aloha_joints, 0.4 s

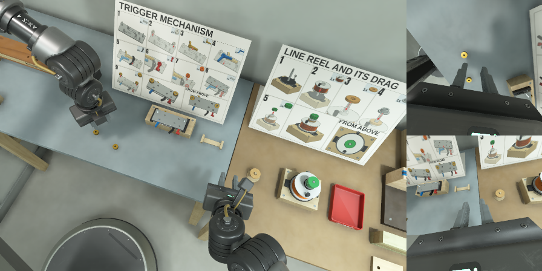R joints 72 56 -97 126 -25 -46 -78, 538 -222 146, 69 32 -65, 42 -91 0, 24. L joints 90 25 -115 111 -69 -10 67, 456 198 66, 2 5 -100, 95 -30 0, 31. Torso joints 831. Base. Camera 309 -231 843, 37 18 -91, 61 -79 9
[1.578, 0.440, -2.003, 1.940, -1.211, -0.169, 1.167, 0.28, 1.259, 0.985, -1.691, 2.207, -0.437, -0.806, -1.357, 0.21, 0.831, 0.000, 0.000, 0.000]

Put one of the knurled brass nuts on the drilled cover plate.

[1.511, 0.538, -1.979, 2.001, -1.192, -0.228, 1.565, 0.28, 1.263, 0.985, -1.691, 2.209, -0.443, -0.805, -1.350, 0.21, 0.830, 0.000, 0.000, 0.000]
